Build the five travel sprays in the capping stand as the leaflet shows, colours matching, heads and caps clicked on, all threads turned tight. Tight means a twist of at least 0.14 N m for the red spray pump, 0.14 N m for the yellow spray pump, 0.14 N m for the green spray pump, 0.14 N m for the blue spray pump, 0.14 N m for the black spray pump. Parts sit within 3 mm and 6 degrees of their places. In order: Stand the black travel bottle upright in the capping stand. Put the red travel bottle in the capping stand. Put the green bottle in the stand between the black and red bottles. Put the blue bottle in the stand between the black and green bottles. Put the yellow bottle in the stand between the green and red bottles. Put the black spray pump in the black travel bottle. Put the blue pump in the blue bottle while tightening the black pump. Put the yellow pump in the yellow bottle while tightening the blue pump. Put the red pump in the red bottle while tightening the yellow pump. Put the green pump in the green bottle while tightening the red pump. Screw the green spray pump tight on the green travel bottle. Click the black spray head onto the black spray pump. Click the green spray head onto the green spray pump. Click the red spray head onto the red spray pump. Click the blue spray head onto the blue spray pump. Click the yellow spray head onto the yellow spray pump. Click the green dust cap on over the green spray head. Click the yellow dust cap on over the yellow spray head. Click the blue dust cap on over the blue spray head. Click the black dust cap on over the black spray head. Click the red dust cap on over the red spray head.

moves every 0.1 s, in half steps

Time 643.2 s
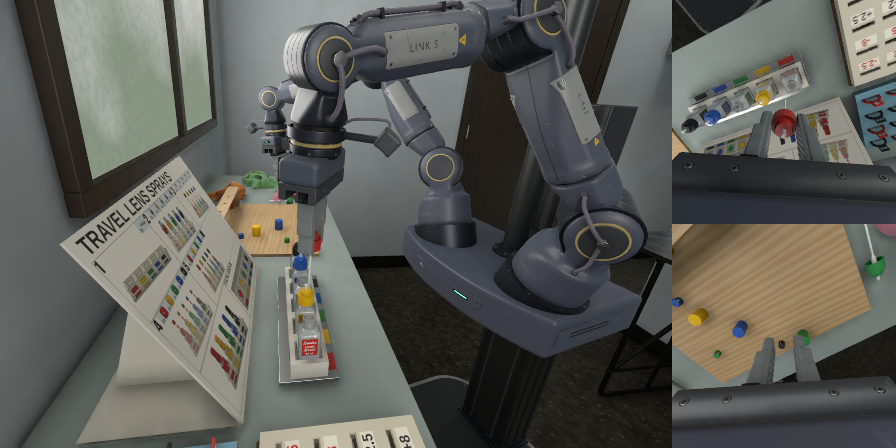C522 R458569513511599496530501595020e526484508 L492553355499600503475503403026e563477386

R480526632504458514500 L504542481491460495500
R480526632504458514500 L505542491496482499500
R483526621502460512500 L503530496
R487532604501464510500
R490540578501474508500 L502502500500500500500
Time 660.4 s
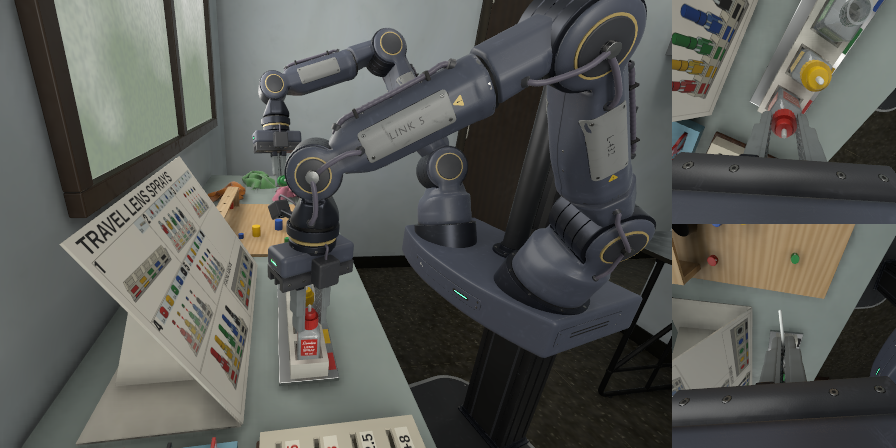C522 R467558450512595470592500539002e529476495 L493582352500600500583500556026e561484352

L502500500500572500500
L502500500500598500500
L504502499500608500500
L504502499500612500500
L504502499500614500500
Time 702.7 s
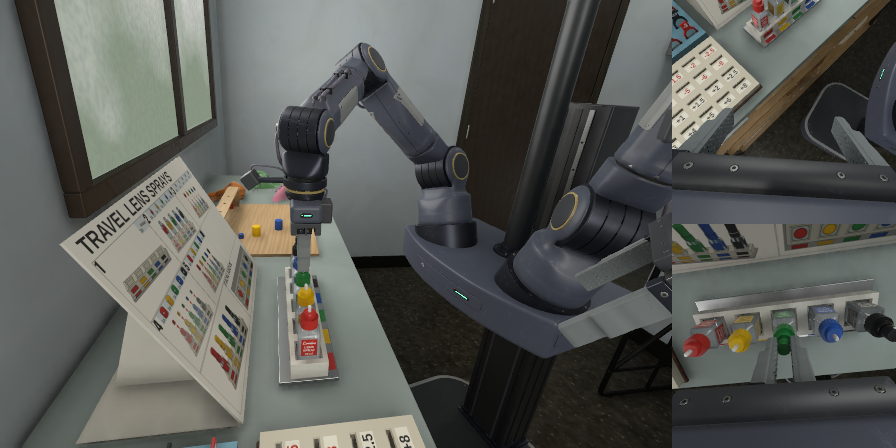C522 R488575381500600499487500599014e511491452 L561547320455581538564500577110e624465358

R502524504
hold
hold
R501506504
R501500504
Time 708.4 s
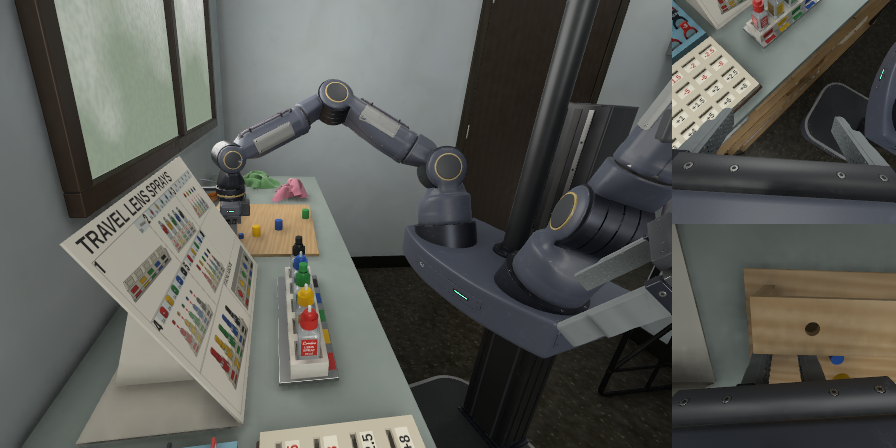C522 R436601450499600500475500597027e497509487 L560547320455581538564500577110e624465358

hold
R502498500500500500481
hold
hold
hold
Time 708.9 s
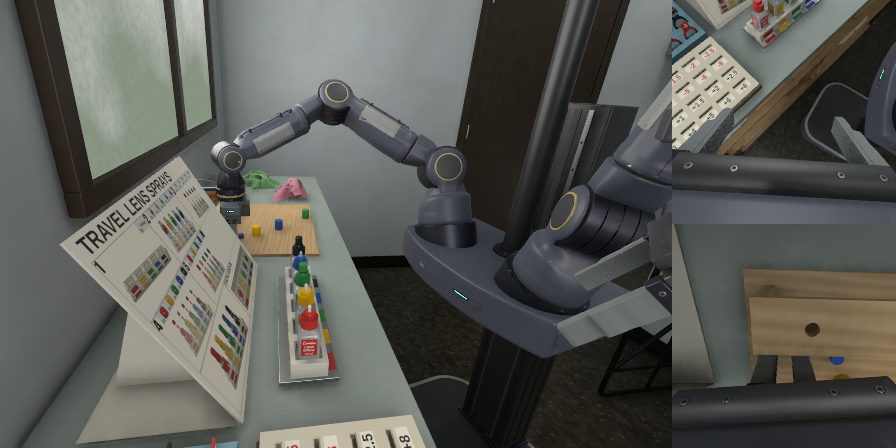C522 R436601450499600500475500597014e497509487 L560547320455581538564500577110e624465358

hold
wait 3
R500468502
R502436500
R505408495
R511394489
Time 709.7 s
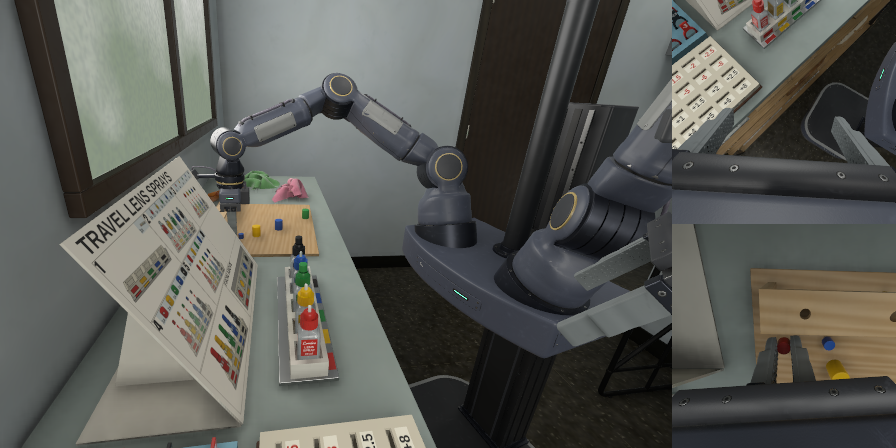C522 R436590450499600500475500597014e500504487 L560547320455581538564500577110e624465358

R517380474
R527378456e524460485
R542392432500498498500
R555418410
R565454391500498500500
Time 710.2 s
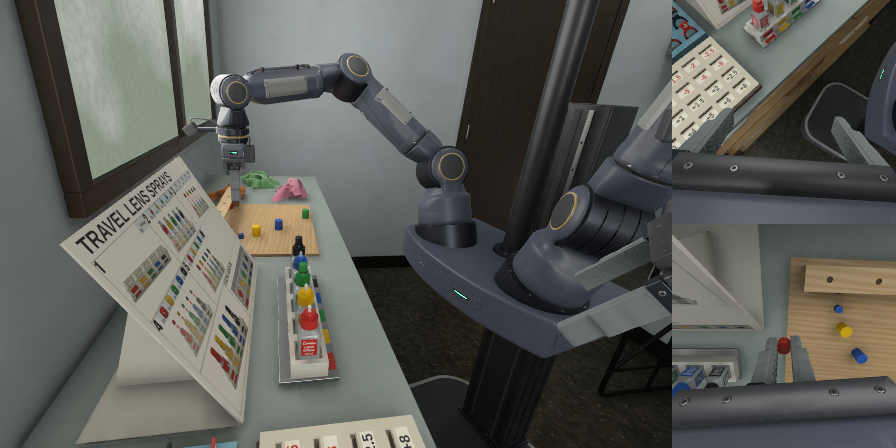C522 R445562436500600500474500597014e507492482 L560547320455581538564500577110e624465358

R571480380
R573496378500498500500
R573500378
R573500378e500504434
R573498378e499510428
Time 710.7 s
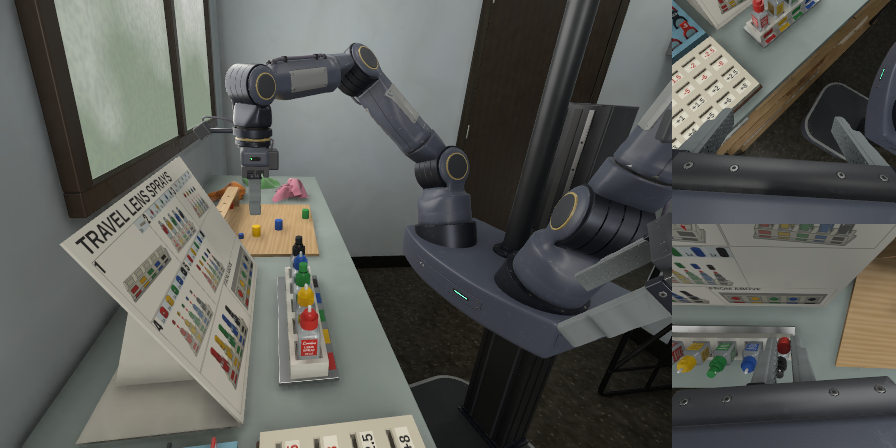C522 R463560404499600501473499596014e509490467 L560547320455581538564500577110e624465358

R573498378500498500500
R575498376
R573498378
R573498378498498500500
R568500386
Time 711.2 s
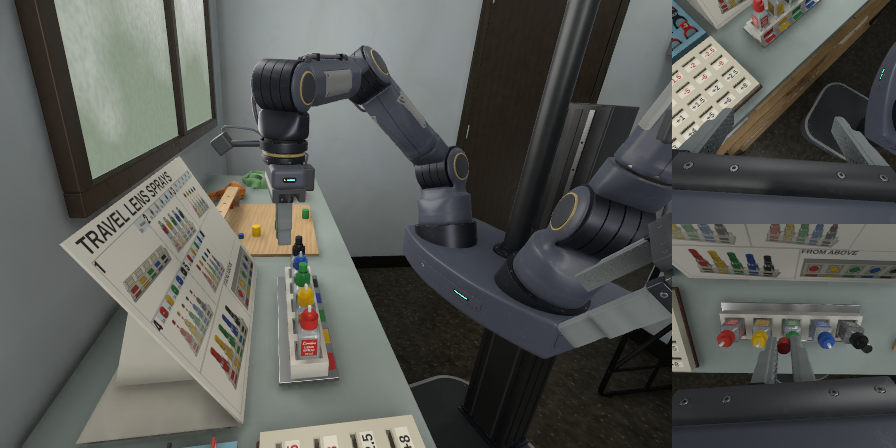C522 R482560372499600501472499596014e513494444 L561547320455581538564500577110e624465358

R564506397
R550522419e515538430
R532538448
R517544474
R507538491
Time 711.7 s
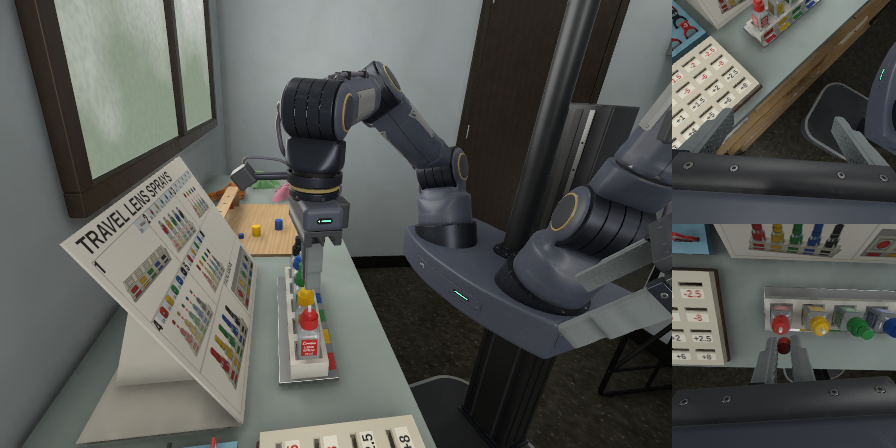C522 R493566353499600501471499596014e517501428 L560547320455581538564500577110e624465358

R504524499
R502508502
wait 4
R501498504
hold
R501498504
hold
hold
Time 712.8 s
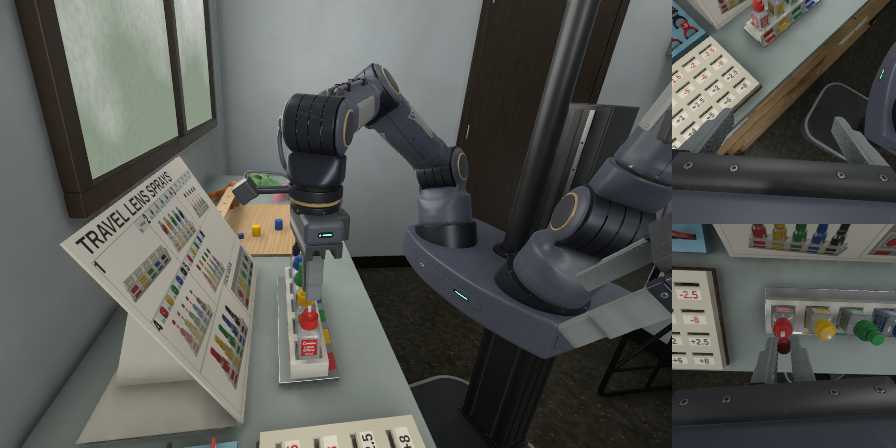C522 R493570353499600500471499596014e516502428 L561547320455581538564500577110e624465358

R500512502500500498500
R500524500
R498530500
R500526502
R501522504498500500500
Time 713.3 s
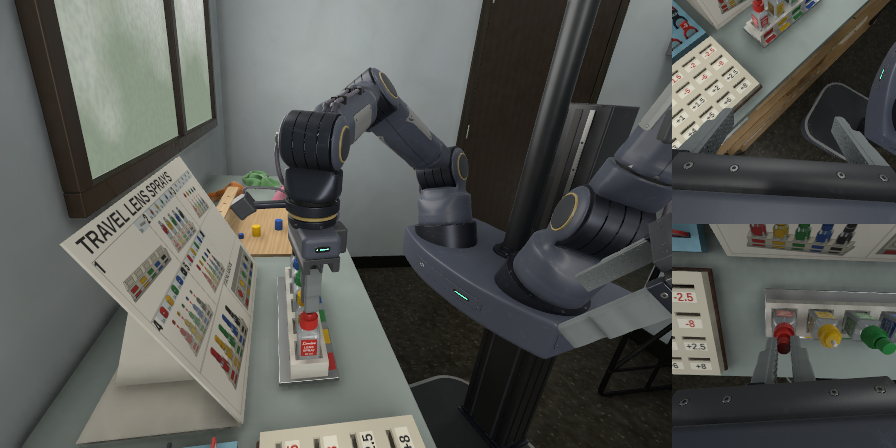C522 R493575352500600500471500596014e515504427 L561547320455581538564500577110e624465358

R501526504
hold
R502518504
hold
hold
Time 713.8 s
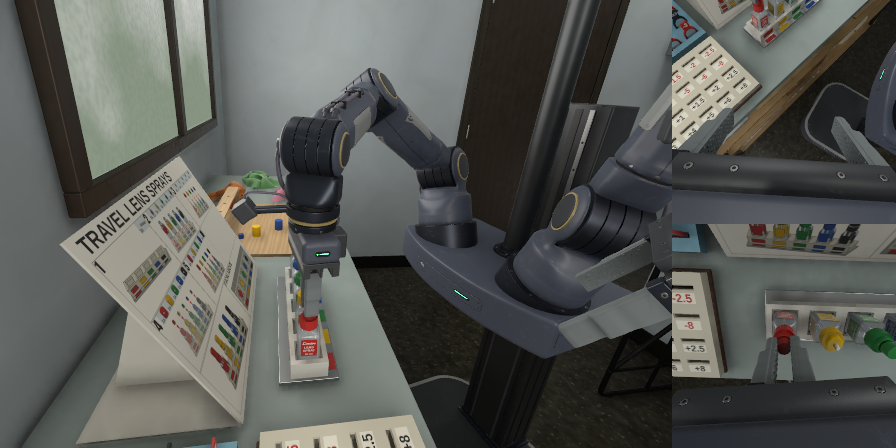C522 R493576352500600499471501596014e515504427 L561547320455581538564500577110e624465358

R501508504
R501500504
R502494504
R502488504
R502488504
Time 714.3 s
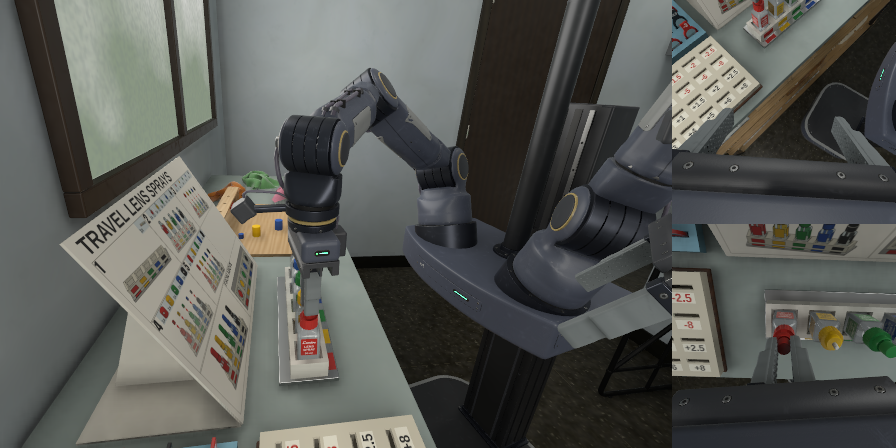C522 R493575352500600500471500596014e515504427 L560547320455581538564500577110e624466358

hold
hold
hold
R500502502
R500506502500500500513
hold
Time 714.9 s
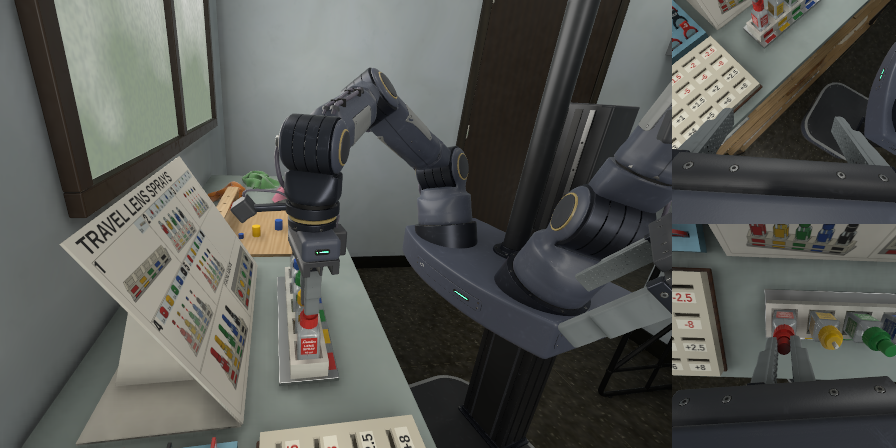C522 R493576352500600500471500596014e515504427 L561547320455581538564500577110e624465358

R501502504
hold
hold
hold
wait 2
R498472512
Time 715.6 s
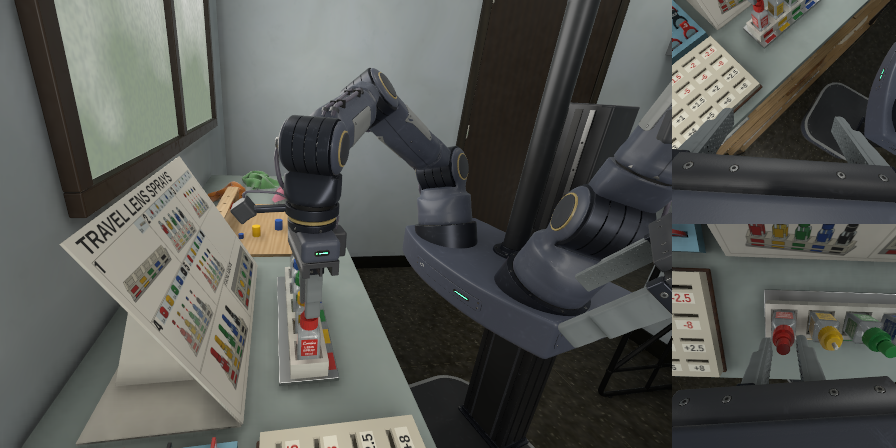C522 R493576353500600500471500596027e515504427 L561547320455581538564500577110e624465358

R489450528
R470452564
R454474599
R443488620e470468599
R439494625e473474602
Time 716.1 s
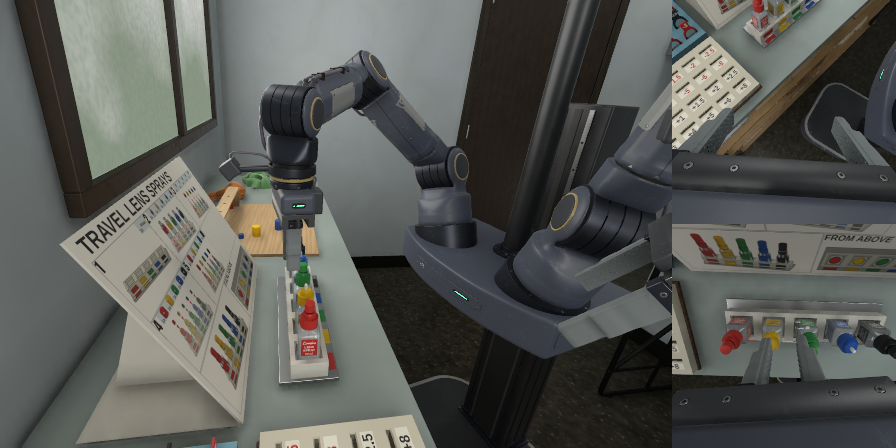C522 R482568374500600500471500596027e511495443 L561547320455581538564500577110e624466358

R439498627
R441498624
R440500629
R441500624
R441500624
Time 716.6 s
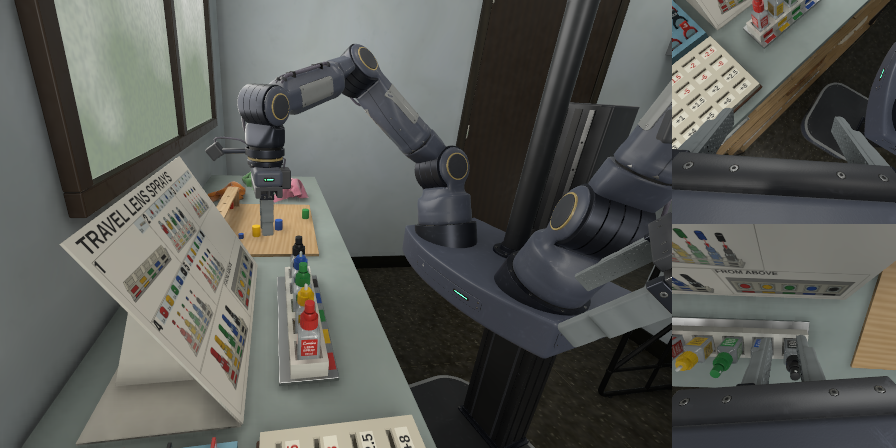C522 R466568406500600499471501596027e509490467 L561547320455581538564500577110e624465358

R439498627500502500500e499498575
R441498626e501502570
R440500629e502506564
R441500624e501508554
R441500624e498512549
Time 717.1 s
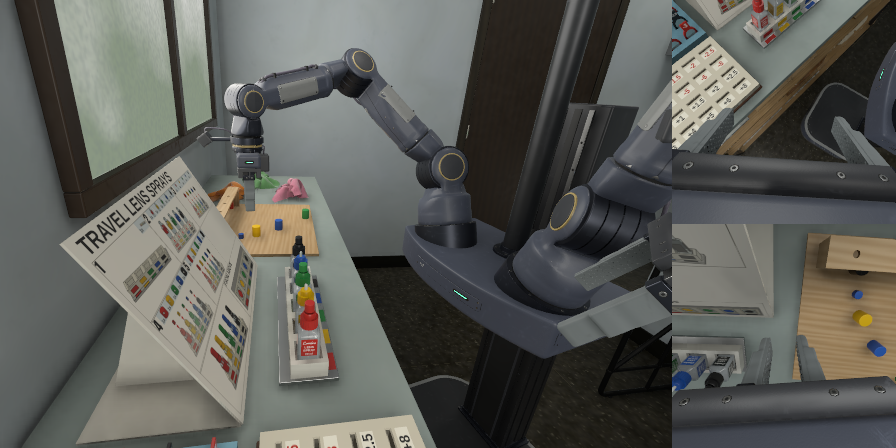C522 R450568438501600499472501596027e510490485 L560547320455581538564500577110e624466358

R439504625e496516545
R444510618e491522537
R453526603502502500500e486528532
R465544575
R478556547
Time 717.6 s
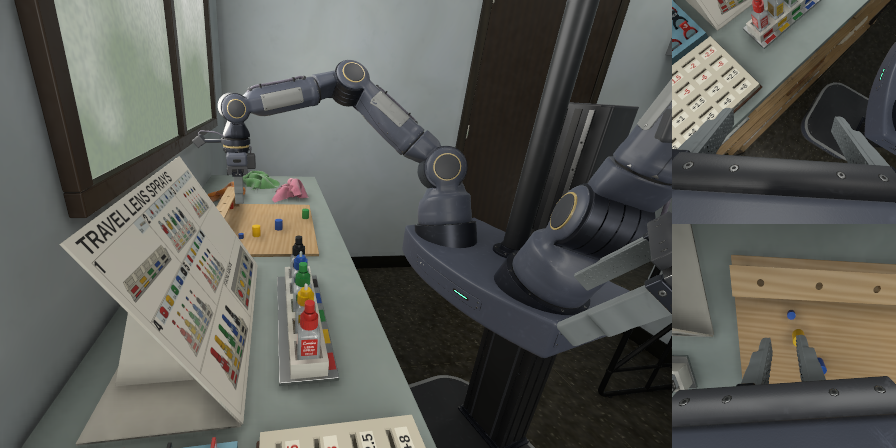C522 R438575464501600500473501596027e507496494 L560547320455581538564500577110e624465358

R491558523
R499552508
R502542502
R502524500
hold
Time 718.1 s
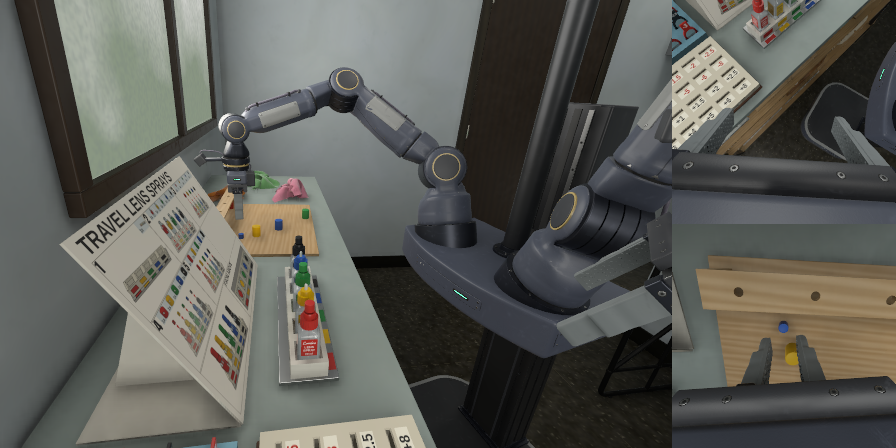C522 R437586465501600500473500596027e504501496 L560547320455581538564500577110e624465358

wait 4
R502498500
hold
hold
R504522499500500502500
R506546499
R506558499
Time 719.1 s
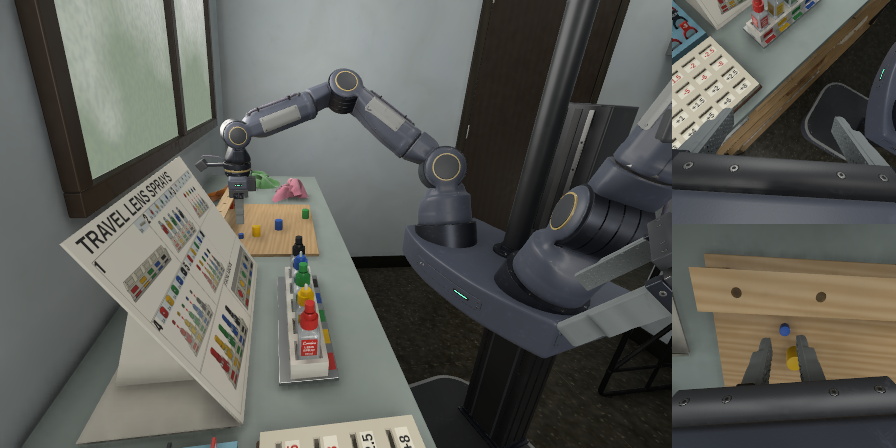C522 R437590465500600500473500596027e503502495 L560547320455581538564500577110e624465358

R504554499
R502546500
R500530502
R502514502
hold
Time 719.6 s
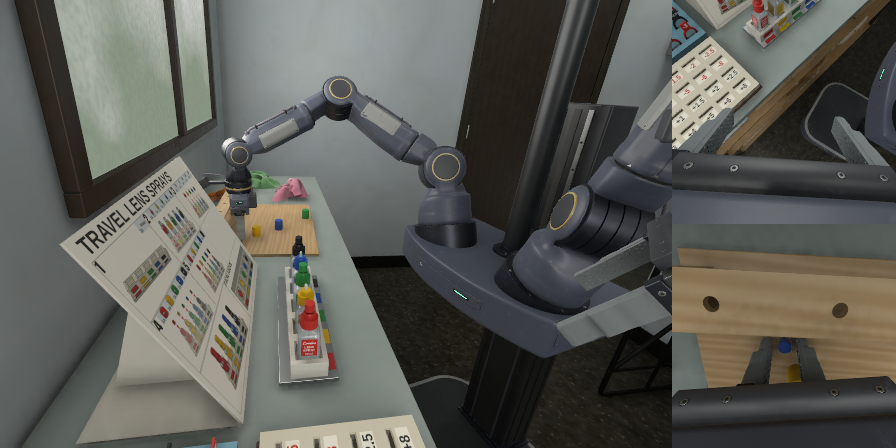C522 R437600465500600500473500596027e501506495 L560547320455581538564500577110e624465358

R502498500
R502498500498500500481
hold
hold
hold
